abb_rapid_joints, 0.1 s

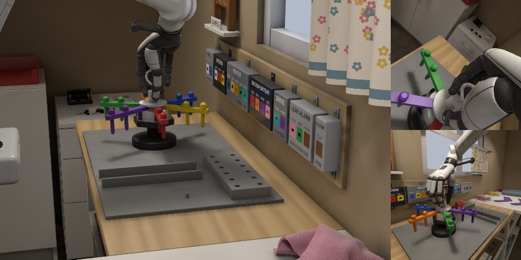R joints 10 21 91 3 101 -150, 564 31 168, -1 0 -100, -18 98 0, 33, tips 21 39 177, 30 93 178, 6 94 178, -18 95 172, -40 97 155. Torso joints 443. Base. Camera 243 -1760 583, 23 93 -28, 97 -24 0
MoveAbsJ [10.0,21.1,91.2,3.0,101.2,-150.2], vmax, fine, tool0;
g_MoveTo 32.8;
Set_thumb [21.3,39.3,176.7];
Set_index [30.0,93.1,178.2];
Set_middle [5.9,93.8,177.8];
Set_ring [-17.6,94.8,172.2];
Set_little [-39.6,97.0,155.2];
Set_torso [442.8];
Set_base [0.0,0.0,0.0];

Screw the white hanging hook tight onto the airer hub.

MoveAbsJ [9.9,21.1,91.2,3.1,101.2,-150.2], vmax, fine, tool0;
g_MoveTo 24.7;
Set_thumb [21.3,44.3,176.7];
Set_index [30.0,87.1,178.2];
Set_middle [5.9,88.8,177.8];
Set_ring [-17.6,90.8,172.2];
Set_little [-38.6,91.0,155.2];
